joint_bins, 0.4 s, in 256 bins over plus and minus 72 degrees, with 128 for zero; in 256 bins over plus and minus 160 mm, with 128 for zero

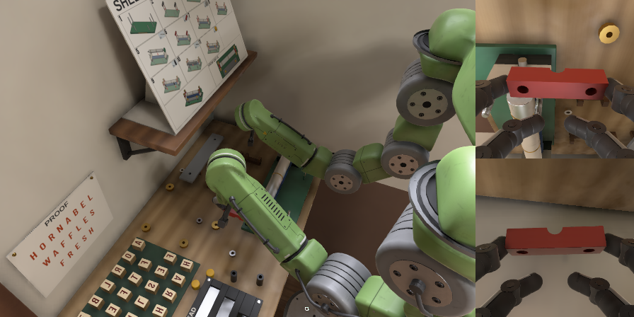R joints 5 -5 35 84 94 117 113, 505 -417 930, 12 -74 -67, 98 17 -1, 74, tips 18 -44 146, 18 46 147, -18 19 143, -18 -19 144. L joints -21 -27 79 64 150 137 -26, 421 -28 946, -2 -37 -93, 100 -5 0, 74, tips 18 46 147, 18 -43 147, -18 -17 143, -18 17 143. Torso joints 718. Base. Camera 246 488 1678, 24 -66 -71, -93 -36 2

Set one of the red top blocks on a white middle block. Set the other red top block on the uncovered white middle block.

121 108 141 149 98 162 105 120 128 130 128 128 124 127 128 125 127 128 132 127 112 118 135 136 125 128 144 119 128 128 128 128 128 128 128 128 128 128 128 128 126 128 128 128
